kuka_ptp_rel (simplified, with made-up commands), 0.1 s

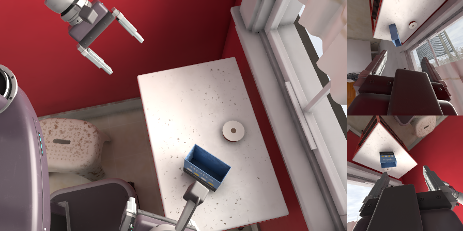R joints 4 14 11 126 41 40 82, 350 -111 1200, -3 43 -90, -86 45 24, 94. L joints 48 12 33 128 86 43 -21, 339 271 1155, 53 -42 -73, 83 43 36, 94. Torso joints 914. Camera 369 -164 1784, 8 37 -92, 98 -22 0

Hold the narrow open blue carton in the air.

R: PTP_REL {A1 0.01, A2 -0.28, A3 -0.29, A4 0.05, A5 -0.39, A6 0.39, A7 0.51}
L: PTP_REL {A1 0.00, A2 -0.29, A3 -0.14, A4 0.13, A5 -0.31, A6 0.02, A7 0.42}
SET_torso({t1 -5.5})
